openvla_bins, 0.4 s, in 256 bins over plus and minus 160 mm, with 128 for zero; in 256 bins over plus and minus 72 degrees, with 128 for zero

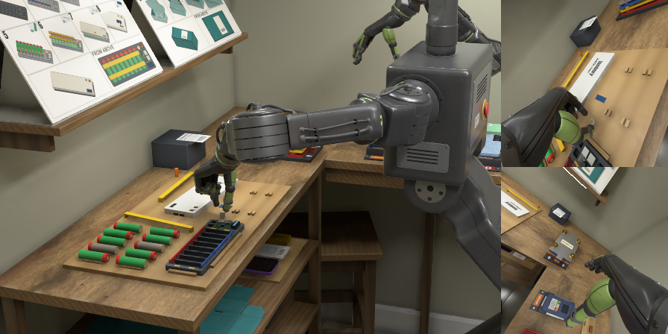R 344 -286 2050, 3 94 35, -90 -12 41, 96, tips 15 -12 123, 21 106 124, 4 106 125, -13 107 122, -28 104 102. L -68 83 1725, 3 94 35, 62 26 -74, 11, tips 15 -29 124, 15 -65 125, 7 -44 74, -10 -40 66, -21 -39 60. Base. Camera 721, -3 -94 -35

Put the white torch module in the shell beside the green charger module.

128 128 128 128 128 128 255 128 128 128 128 128 128 128 128 128 128 128 128 128 128 128 131 137 132 128 128 128 29 128 128 128 128 128 128 128 128 128 128 128 128 128 128 128 128 128 128
